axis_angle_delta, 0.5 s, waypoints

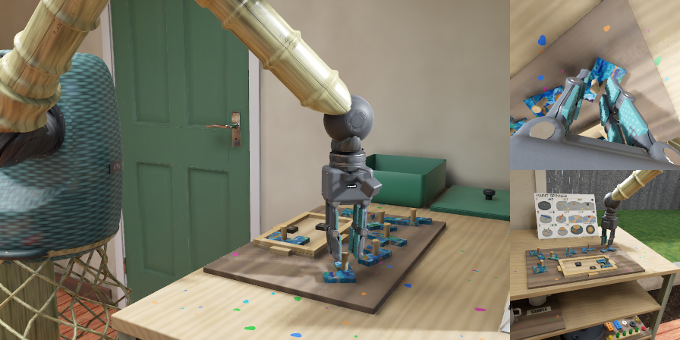R 781 -259 67, 0 0 -100, -95 -32 0, 27. Base. Camera 793 -1139 370, -20 96 -18, 98 20 -1

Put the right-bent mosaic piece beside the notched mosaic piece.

position: 0.0 0.0 -2.2; rotation: 0.32 -0.95 -0.04 0.2
